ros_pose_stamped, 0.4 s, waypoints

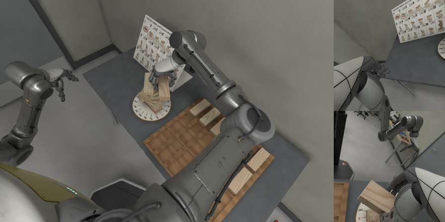R 628 -84 992, -1 0 -100, -44 90 0, 45, tips 13 19 134, 26 80 136, 7 80 135, -12 47 60. L 476 336 949, -1 0 -100, -97 -26 1, 104, tips 9 10 133, 25 -112 135, 6 -113 135, -11 -113 131. Base. Camera 175 -276 1587, 48 19 -86, 37 -93 1
right_pose: {position: {x: 0.6276, y: -0.0840, z: 0.9923}, orientation: {x: 0.223, y: -0.975, z: -0.001, w: 0.003}}
right_gripper: {position: 0.0450}
right_thumb: {thumb_x: 0.0135, thumb_y: 0.0192, thumb_z: 0.1337}
right_index: {index_x: 0.0257, index_y: 0.0803, index_z: 0.1356}
right_middle: {middle_x: 0.0071, middle_y: 0.0805, middle_z: 0.1353}
right_ring: {ring_x: -0.0115, ring_y: 0.0468, ring_z: 0.0603}
left_pose: {position: {x: 0.4760, y: 0.3362, z: 0.9488}, orientation: {x: 0.794, y: -0.608, z: -0.003, w: 0.003}}
left_gripper: {position: 0.1037}
left_thumb: {thumb_x: 0.0088, thumb_y: 0.0099, thumb_z: 0.1331}
left_index: {index_x: 0.0249, index_y: -0.1125, index_z: 0.1348}
left_middle: {middle_x: 0.0065, middle_y: -0.1126, middle_z: 0.1353}
left_ring: {ring_x: -0.0114, ring_y: -0.1133, ring_z: 0.1313}
base: {forward: 0.0000, left: 0.0000, turn_left: 0.000}

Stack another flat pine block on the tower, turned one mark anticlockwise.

right_pose: {position: {x: 0.6618, y: -0.0015, z: 0.9866}, orientation: {x: 0.333, y: -0.943, z: 0.001, w: 0.000}}
right_gripper: {position: 0.0296}
right_thumb: {thumb_x: 0.0134, thumb_y: 0.0381, thumb_z: 0.1307}
right_index: {index_x: 0.0247, index_y: 0.0714, index_z: 0.1337}
right_middle: {middle_x: 0.0062, middle_y: 0.0715, middle_z: 0.1333}
right_ring: {ring_x: -0.0116, ring_y: 0.0469, ring_z: 0.0603}
left_pose: {position: {x: 0.4760, y: 0.3367, z: 0.9486}, orientation: {x: 0.793, y: -0.609, z: -0.002, w: 0.003}}
base: {forward: -0.0001, left: 0.0000, turn_left: 0.000}
